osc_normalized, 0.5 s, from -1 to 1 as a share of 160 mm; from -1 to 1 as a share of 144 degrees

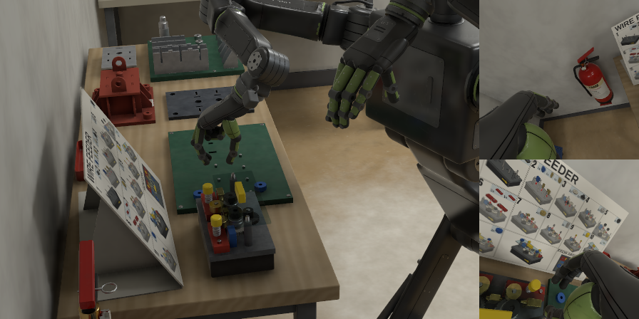R 440 -189 1028, 1 1 -100, 74 -67 0, 32, tips 15 24 124, 24 70 126, 7 70 125, -10 40 66, -21 39 60. L 403 211 1279, 0 0 -100, -100 0 0, 96, tips 15 12 123, 21 -106 124, 4 -106 125, -13 -107 122, -28 -104 102. Base. Camera 1109 1028 1766, -45 -76 -47, -85 53 -4

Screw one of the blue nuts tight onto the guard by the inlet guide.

[-0.015, -0.552, -0.402, 0.000, 0.007, -0.219, 0.34, 0.000, 0.000, 0.000, 0.000, 0.000, 0.000, 0.000, 0.000, 0.000, 0.000, 0.000, 0.000, 0.000, 0.000, 0.000, 0.001, -0.004, 0.000, 0.000, 0.000, 0.000, -1.00, 0.000, 0.000, 0.000, 0.000, 0.000, 0.000, 0.000, 0.000, 0.000, 0.000, 0.000, 0.000, 0.000, 0.000, 0.000, 0.000, 0.000, 0.000]
